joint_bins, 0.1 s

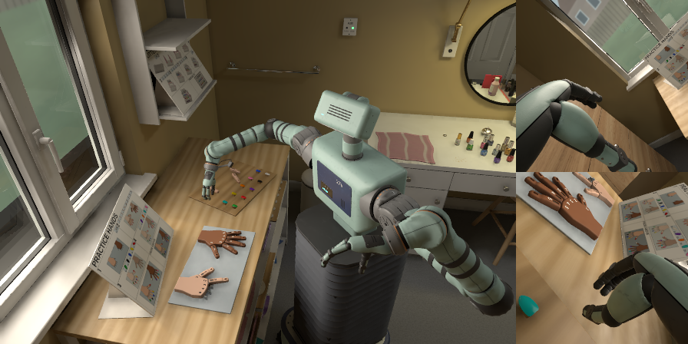R joints -12 74 8 91 123 -65 -38, 371 -508 853, 0 0 -100, 77 63 0, 24, tips 12 21 104, 17 58 105, 3 58 105. L joints -3 83 61 123 131 -89 37, 355 362 1250, 38 -18 -91, -82 38 -42, 81, tips 13 10 103, 18 -89 104, 3 -90 105. Torso joints 253. Base. Camera 783 802 1930, -37 -73 -58, -88 47 -3

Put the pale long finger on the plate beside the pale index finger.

125 126 134 116 133 124 120 76 128 128 128 128 128 128 128 128 128 128 128 128 128 128 128 128 255 128 128 128 128 128 128 128 128 128 128 128 128 128
